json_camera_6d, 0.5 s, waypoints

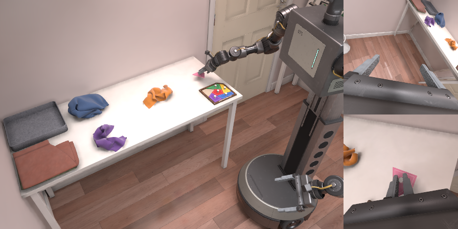R 199 -298 2042, -63 34 69, 38 -65 66, 12. L 424 314 1146, -73 30 61, 10 -83 54, 110. Base. Camera 1255, -3 -73 -68
{"right": {"position": [0.199, -0.298, 2.042], "rotation": [-0.674, -0.683, -0.282, 0.378, -0.647, 0.662], "gripper": 0.012}, "left": {"position": [0.424, 0.314, 1.146], "rotation": [-0.671, -0.462, -0.580, 0.105, -0.834, 0.542], "gripper": 0.110}, "base": [0.000, 0.000, 0.000]}

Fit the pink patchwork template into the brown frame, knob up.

{"right": {"position": [0.213, -0.267, 2.004], "rotation": [-0.710, -0.395, -0.584, -0.217, -0.666, 0.714], "gripper": 0.000}, "left": {"position": [0.424, 0.314, 1.146], "rotation": [-0.671, -0.462, -0.580, 0.105, -0.833, 0.543], "gripper": 0.110}, "base": [0.000, 0.000, 0.000]}
